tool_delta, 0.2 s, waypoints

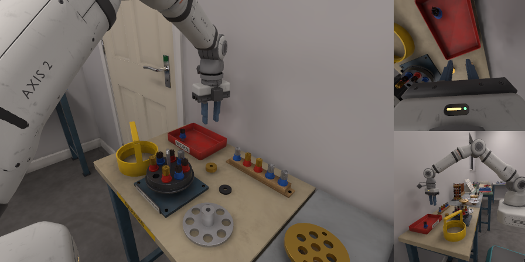R 42 308 658, 0 100 1, 90 0 44, 31. Base. Camera 1243, -1 47 88, 100 1 0

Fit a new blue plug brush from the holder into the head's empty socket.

R448524512500499502500 B500500500
